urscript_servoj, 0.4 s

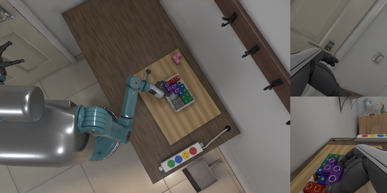R joints -10 14 18 117 -42 -99 141, 273 -566 92, 42 -64 -64, -84 -55 0, 34, tips 15 13 124, 15 80 125, 7 45 62. L joints -26 14 15 141 46 -27 59, 401 237 255, 64 -76 -13, -77 -63 -7, 96, tips 15 12 123, 21 -106 124, 4 -106 125. Torso joints 349. Camera 4 -452 1371, 16 1 -99, 3 -100 -1
servoj([-0.1766, 0.2379, 0.3158, 2.0349, -0.7373, -1.7211, 2.4651]) # right
rq_move(164) # right
set_thumb([0.015, 0.013, 0.124]) # right
set_index([0.015, 0.080, 0.125]) # right
set_middle([0.007, 0.045, 0.062]) # right
servoj([-0.4532, 0.2448, 0.2535, 2.4555, 0.7993, -0.4673, 1.0291]) # left
rq_move(0) # left
set_thumb([0.015, 0.012, 0.123]) # left
set_index([0.021, -0.106, 0.124]) # left
set_middle([0.004, -0.106, 0.125]) # left
set_torso([0.349])

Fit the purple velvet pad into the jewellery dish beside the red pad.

servoj([-0.1782, 0.2143, 0.2918, 2.0066, -0.7629, -1.6996, 2.4984]) # right
rq_move(206) # right
set_thumb([0.015, 0.028, 0.123]) # right
set_index([0.016, 0.066, 0.124]) # right
